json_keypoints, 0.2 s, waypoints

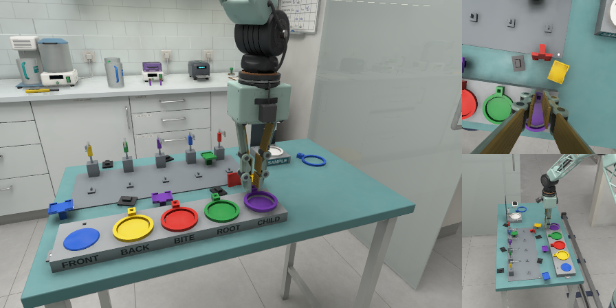R 411 -628 59, -1 1 -100, 0 -100 -1, 15. Base. Camera -153 -353 411, 85 -33 -41, -35 -94 2
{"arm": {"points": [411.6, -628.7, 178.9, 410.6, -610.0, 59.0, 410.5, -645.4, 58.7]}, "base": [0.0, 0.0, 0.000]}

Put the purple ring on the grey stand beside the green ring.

{"arm": {"points": [411.4, -628.3, 173.2, 410.5, -611.7, 53.3, 410.4, -643.4, 53.2]}, "base": [0.0, -0.1, 0.000]}
